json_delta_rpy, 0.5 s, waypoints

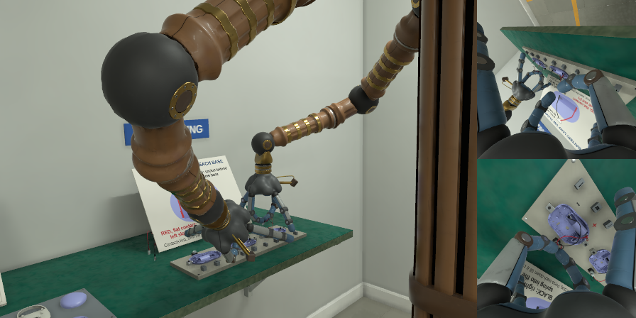R 600 -82 900, 4 0 -100, 0 100 0, 0, tips 0 -10 164, 132 0 168, 0 10 164, -132 0 168. L 440 180 948, 44 -71 -55, -29 46 -84, 12, tips 0 16 163, 146 0 158, 0 -16 163, -146 0 158. Base. Camera -320 846 1302, 74 -66 -13, -67 -74 -4

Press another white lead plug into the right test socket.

{"right": {"position": {"x": 0.3, "y": 0.0, "z": -5.3}, "rotation": {"roll": -0.1, "pitch": 0.6, "yaw": 0.0}, "thumb": {"thumb_x": 0.0, "thumb_y": 3.1, "thumb_z": -3.2}, "index": {"index_x": -0.3, "index_y": 0.0, "index_z": 0.2}, "middle": {"middle_x": 0.9, "middle_y": -6.5, "middle_z": -5.0}, "ring": {"ring_x": 0.3, "ring_y": 0.0, "ring_z": 0.2}}, "left": {"position": {"x": -0.3, "y": 0.8, "z": 0.2}, "thumb": {"thumb_x": 0.0, "thumb_y": 0.0, "thumb_z": 0.1}, "index": {"index_x": 0.0, "index_y": 0.0, "index_z": 0.5}, "middle": {"middle_x": 0.0, "middle_y": 0.1, "middle_z": 0.1}, "ring": {"ring_x": -0.1, "ring_y": 0.0, "ring_z": 0.1}}, "base": {"forward": 0.1, "left": 0.0, "turn_left": 0.0}}
